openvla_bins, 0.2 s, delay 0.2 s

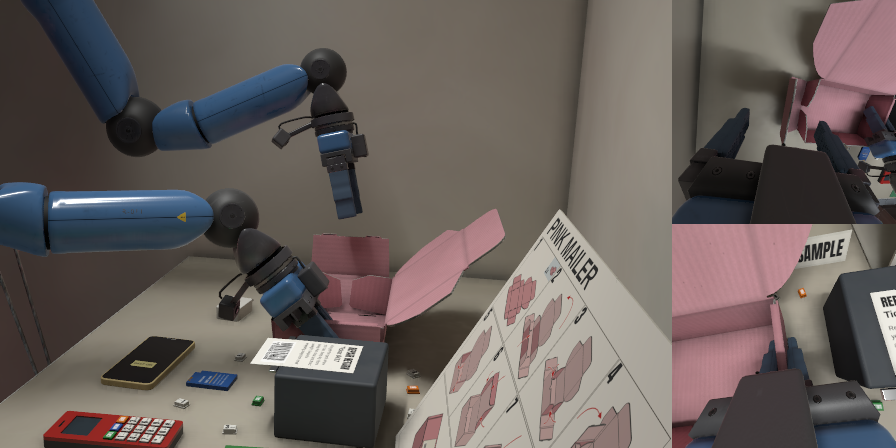R 5 165 1024, 63 77 10, -12 22 -97, 13. L 22 -24 1279, 19 98 4, -12 7 -99, 94. Base. Camera 1233, 3 -97 -24

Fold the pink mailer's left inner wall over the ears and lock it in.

128 128 128 128 128 128 25 128 128 128 128 128 128 255 128 128 128
